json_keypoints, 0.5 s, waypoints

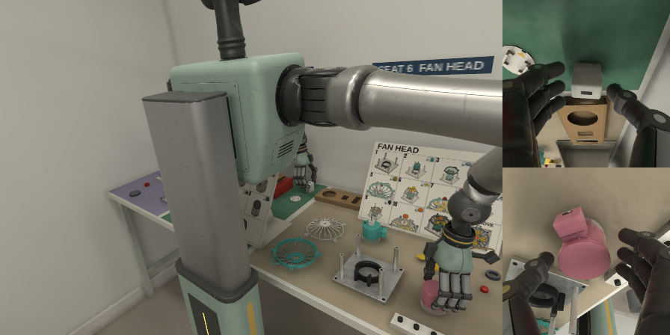R 203 -444 53, -10 14 -99, -81 -59 0, 74, tips 0 -48 145, 23 44 147, 0 44 147, -23 43 146. L 595 162 46, -4 -24 -97, 99 -13 -1, 48, tips 0 33 145, 23 -32 147, 0 -32 147, -23 -32 146. Base. Camera -481 -543 655, 66 65 -37, 66 -74 -12
{"right": {"points": [215.1, -461.0, 171.6, 241.3, -416.3, 53.5, 165.5, -472.1, 53.1], "thumb": [0.0, -47.6, 144.8], "index": [23.0, 43.9, 146.8], "middle": [0.0, 44.1, 146.8], "ring": [-23.0, 43.5, 146.5]}, "left": {"points": [599.4, 190.7, 162.7, 628.8, 157.7, 46.1, 561.4, 166.2, 46.5], "thumb": [0.0, 33.2, 144.9], "index": [23.0, -32.2, 146.7], "middle": [0.0, -32.4, 146.8], "ring": [-23.0, -32.3, 146.5]}, "base": [0.0, 0.0, 0.000]}

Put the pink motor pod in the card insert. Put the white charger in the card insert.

{"right": {"points": [215.8, -461.0, 171.6, 235.3, -421.2, 53.5, 172.6, -466.8, 53.2], "thumb": [0.0, -37.7, 144.9], "index": [23.0, 36.4, 146.8], "middle": [0.0, 37.0, 146.8], "ring": [-23.0, 36.3, 146.5]}, "left": {"points": [600.0, 190.4, 162.5, 624.2, 158.1, 45.9, 567.0, 165.4, 46.2], "thumb": [0.0, 28.7, 145.0], "index": [23.0, -26.4, 146.8], "middle": [0.0, -26.5, 146.9], "ring": [-23.0, -24.3, 146.5]}}
